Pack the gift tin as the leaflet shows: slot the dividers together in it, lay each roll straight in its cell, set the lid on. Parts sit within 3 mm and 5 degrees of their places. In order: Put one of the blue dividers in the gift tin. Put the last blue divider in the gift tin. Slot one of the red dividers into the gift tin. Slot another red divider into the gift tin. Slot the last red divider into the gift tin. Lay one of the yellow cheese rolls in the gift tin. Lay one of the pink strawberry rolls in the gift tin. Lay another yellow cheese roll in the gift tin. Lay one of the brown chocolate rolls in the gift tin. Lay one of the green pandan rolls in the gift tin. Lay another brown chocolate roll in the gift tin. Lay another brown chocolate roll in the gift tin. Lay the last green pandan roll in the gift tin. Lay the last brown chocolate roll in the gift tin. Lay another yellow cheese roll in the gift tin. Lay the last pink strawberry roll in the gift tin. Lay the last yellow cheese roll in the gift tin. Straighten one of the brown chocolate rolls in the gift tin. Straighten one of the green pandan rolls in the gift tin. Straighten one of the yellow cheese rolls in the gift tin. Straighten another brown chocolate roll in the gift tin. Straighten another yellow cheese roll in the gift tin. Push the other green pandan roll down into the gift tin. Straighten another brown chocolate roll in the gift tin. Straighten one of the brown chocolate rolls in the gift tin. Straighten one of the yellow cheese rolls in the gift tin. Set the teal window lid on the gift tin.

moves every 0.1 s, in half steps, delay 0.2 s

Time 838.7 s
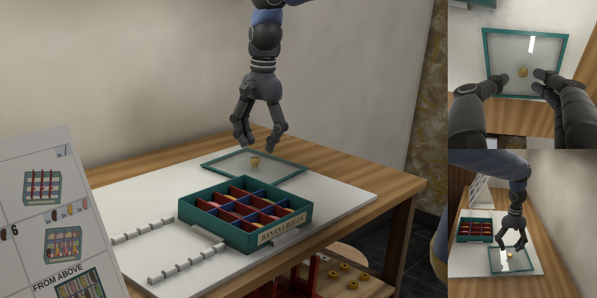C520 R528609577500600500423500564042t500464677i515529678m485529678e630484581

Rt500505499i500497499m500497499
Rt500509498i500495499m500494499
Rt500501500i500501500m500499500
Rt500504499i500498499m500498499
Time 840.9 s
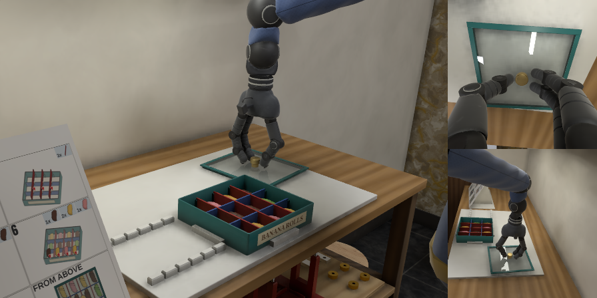C520 R528620578501600500424501565032t500472676i515526678m485526678e628491582

Ri500495500m500495500
Rt500504500i500495500m500495500
Rt500504500i500495500m500495500
Rt500499500i500495500m500495500
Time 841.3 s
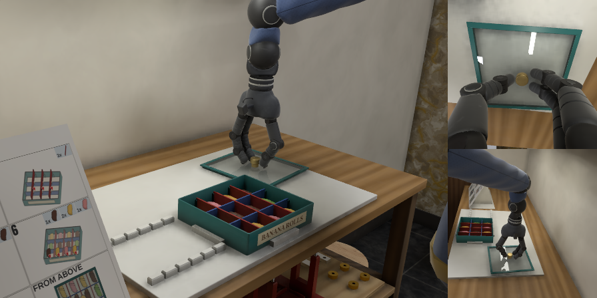C520 R528620578500600500424500564027t500475676i515523678m485524678e628491582

Rt500499500i500495500m500495500
Ri500495500m500495500
Ri500495500m500495500
Ri500499500m500495500
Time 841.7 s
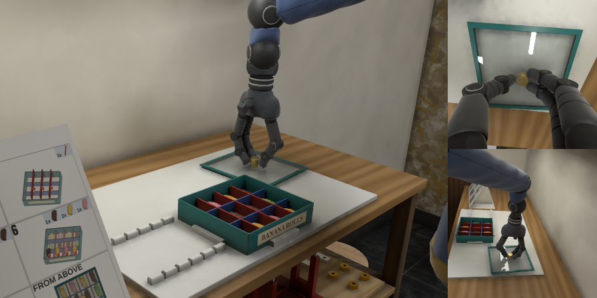C520 R528620578500600500424500564020t500475676i515518678m485518678e628491582

Rm500495500
Rt500501500i500498500m500499500
Rt500509497i500492497m500494497
Rt500513496i500489496m500491496
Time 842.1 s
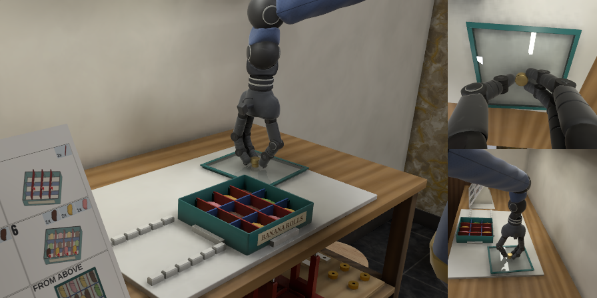C520 R528620578500600500424500564018t500475677i515516679m485514679e628491582

Rt500511496i500491496m500492496
Rt500512495i500490496m500491496
Rt500514494i500489495m500489495
Rt500514495
Rt500514495i500488496
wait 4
R500494497
hold
hold
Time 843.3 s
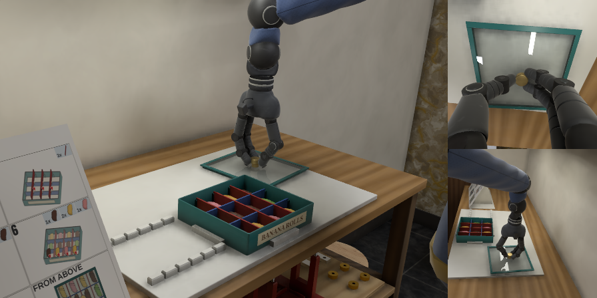C520 R528620578500600500424500564013t500477676i515513678m485512677e628491582

hold
R500470497e501482498
R501442496500498500500e507468498
R497412485500484500500t500515495i500487495e508454496
R497406466500468500500t500518494i500486494m500487495e507452495
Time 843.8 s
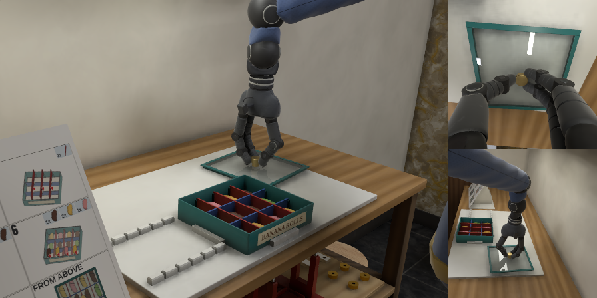C520 R528618578500600500424500564013t500477676i515513678m485512677e628489582

R491432430500450500500t500520492i500484493m500486494e488460493
R489472395501436498500t500521491i500483492m500485493e472476493
R484496375501430498500e454486490
R483498374498430499500e449490489
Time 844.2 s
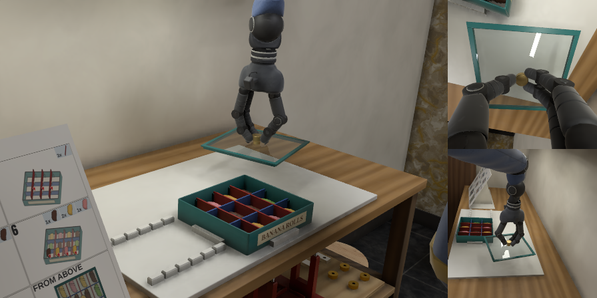C520 R527602571499600500412499547013t500478676i515513678m485512678e630479581

R484496375498428499500e443490487
R484496375498428499500e443488487
R484496375498430499500e436490483
R484496375498430499500e433490481
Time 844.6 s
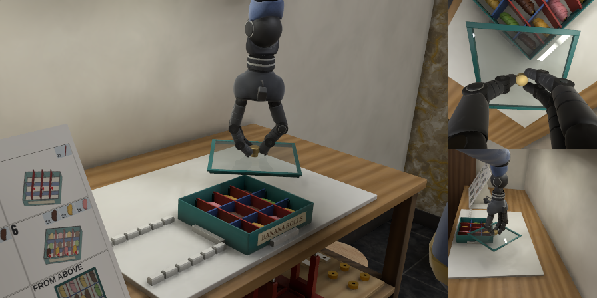C520 R524602545500600501400500497012t500478676i515513678m485512677e619476578

R484498378498430499500e430490478
R486502385500436500500e430494475
R489510410500452500500
R493518440498470499500
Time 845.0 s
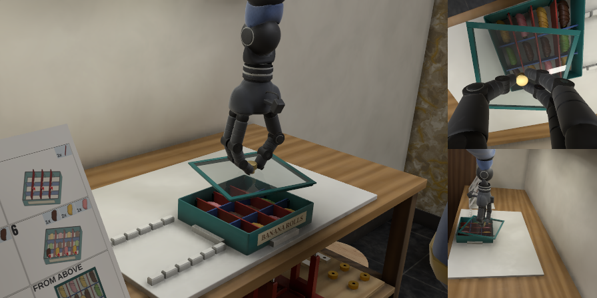C520 R521602519500600501414500448012t500478676i515513678m485512677e604473573

R497514472
R500504490
R501496498499500502500
hold
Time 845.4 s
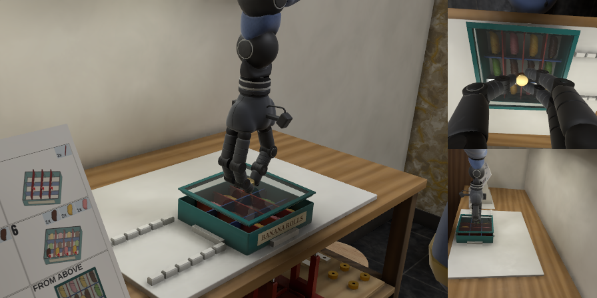C520 R519605506500600500430500429012t500478676i515513678m485512677e593474570

hold
hold
hold
R500498497
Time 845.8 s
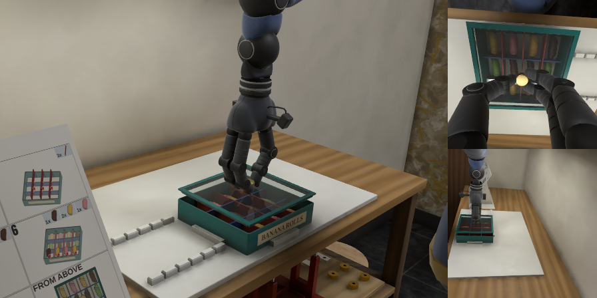C520 R519605506500600500430499429012t500478676i515513678m485512677e594474570

hold
R500498497
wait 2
R501502498497500500500
R501508498
R500510500497500500500
R500508497
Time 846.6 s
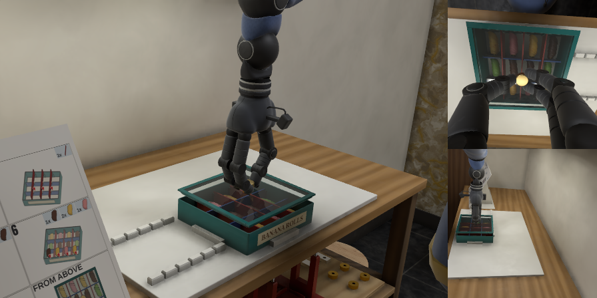C520 R519606506499600499430499429012t500478676i515513678m485512677e594475570

R500506497
R500506497
R500506497
R500506497
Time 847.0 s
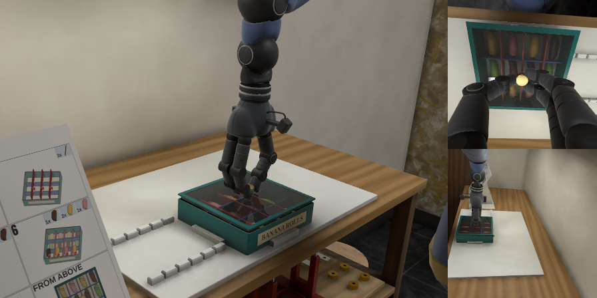C520 R519608506499600498430498429012t500478676i515513678m485512677e595477571

R500504497
R500502497
hold
hold
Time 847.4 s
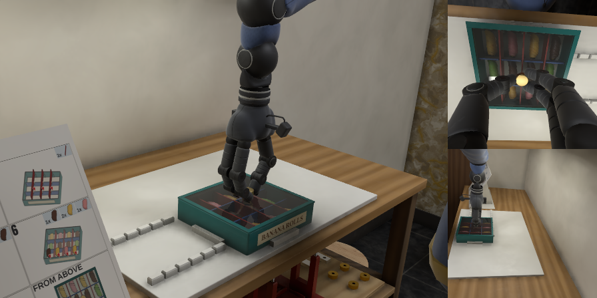C520 R519610506499600498430498429012t500478676i515513678m485512677e595478571

R500500497
R500498497t500515494i500487494m500489495
Rt500505498i500495498m500496498
Rt500499500i500501500m500501500
Rt500498500i500502500m500502500
Rt500497500i500503500m500503500
Rt500496500i500504500m500504500
Rt500488500i500517500m500517500
Rt500490501i500517500
Rt500495501i500512500
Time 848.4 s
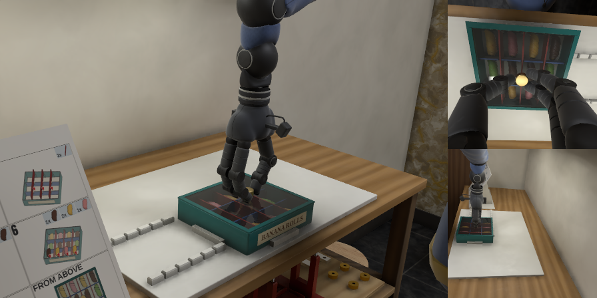C520 R519610506499600498430498429020t500474676i515516678m485515677e594478571

Rt500502501i500504500m500505501
Rt500503500
Ri500499500
R501494498t500496500i500504500m500504500
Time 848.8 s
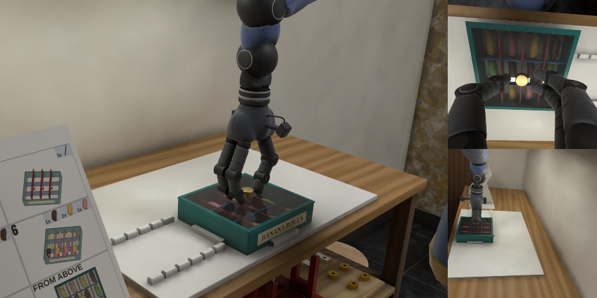C520 R519610506499600498430498429043t500466677i515531678m485530678e594478571

R501476498e507486501
R501452498e513470500
R504424498m500502500e524450499
R513408503e538442501
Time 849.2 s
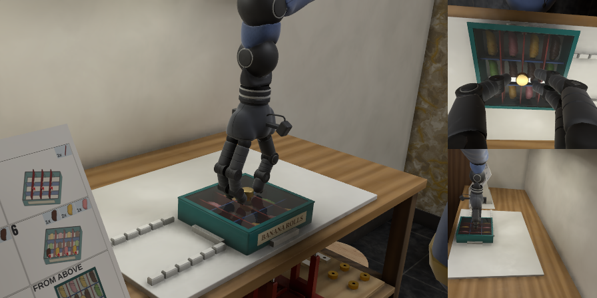C520 R519608506499600498430498429046t500465677i515533678m485533678e595477571

R537408515e565446510
R561420530e591452518
R574434536
R574442536
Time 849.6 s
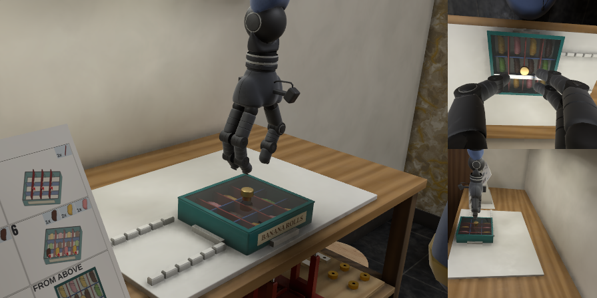C520 R522591508499600498430498429049t500464677i515535678m485535678e603465571

R562454528
R544468519
R522482508500500497500
hold
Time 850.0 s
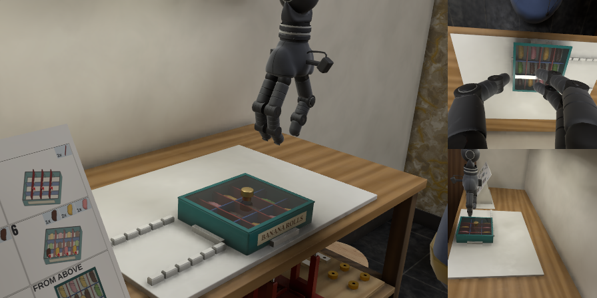C520 R537580515498600498430497429049t500464677i515535678m485535678e623459575

hold
hold
hold
hold
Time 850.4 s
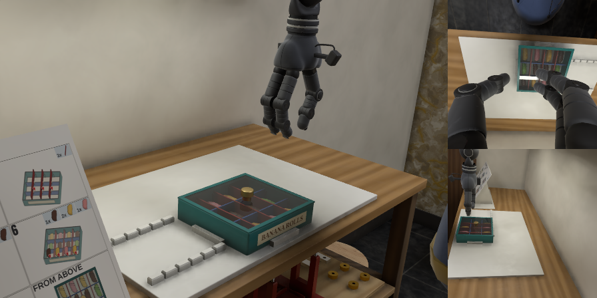C520 R540578517499600498430498429049t500464677i515535678m485535678e626458575

hold
hold
hold
hold
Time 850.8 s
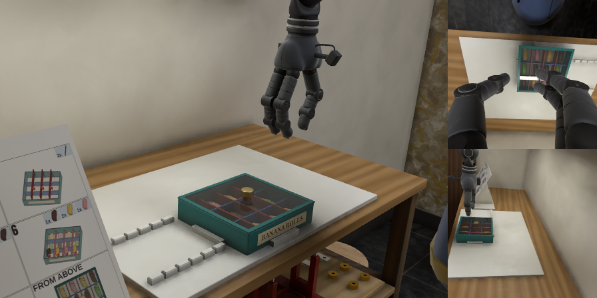C520 R540578517500600498430498429049t500464677i515535678m485535678e627458575

hold
hold
hold
hold
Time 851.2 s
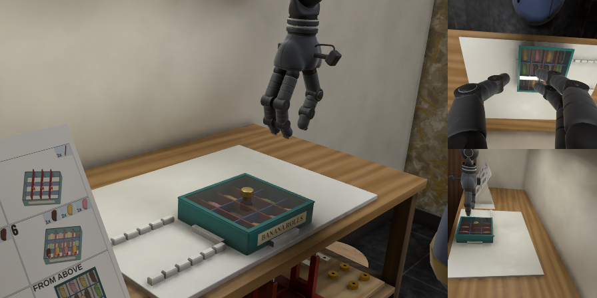C520 R540578517500600498430498429049t500464677i515535678m485535678e626458575

done
